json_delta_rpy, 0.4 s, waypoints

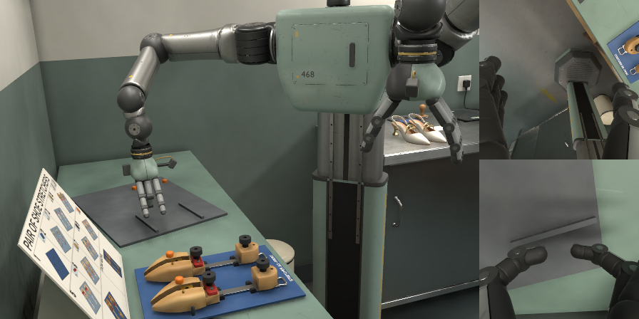R 326 -480 922, 3 3 -100, 65 76 4, 25, tips 0 -22 129, 23 102 129, 0 20 131, -23 101 131. L 498 255 1206, 0 0 -100, 0 -100 0, 126, tips 0 76 145, 23 -74 147, 0 -74 147, -23 -74 147. Base. Camera 1325 354 1429, -85 -45 -29, -45 89 -4

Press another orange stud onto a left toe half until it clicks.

{"right": {"position": {"x": -101.6, "y": -107.5, "z": -3.8}, "rotation": {"roll": -0.2, "pitch": 0.2, "yaw": 0.0}, "index": {"index_x": 0.0, "index_y": -0.5, "index_z": 0.7}, "middle": {"middle_x": 0.0, "middle_y": 0.1, "middle_z": 0.1}, "ring": {"ring_x": 0.0, "ring_y": 1.9, "ring_z": -1.8}}, "left": {"position": {"x": 0.0, "y": -0.2, "z": 0.8}}, "base": {"forward": 0.1, "left": 0.0, "turn_left": 0.0}}
